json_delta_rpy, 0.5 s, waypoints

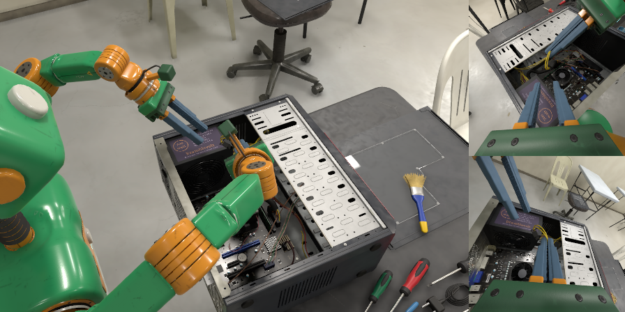R 474 101 225, 26 78 -57, 95 -9 30, 1. L 411 172 226, 55 -43 -71, -62 -79 0, 26. Camera 198 -420 908, 28 57 -77, 89 -45 0

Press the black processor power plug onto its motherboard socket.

{"right": {"position": {"x": -0.2, "y": -0.4, "z": 0.7}, "rotation": {"roll": 0.1, "pitch": 0.0, "yaw": 0.0}, "grip": 0.00}, "left": {"position": {"x": -0.9, "y": -1.9, "z": 0.0}}}
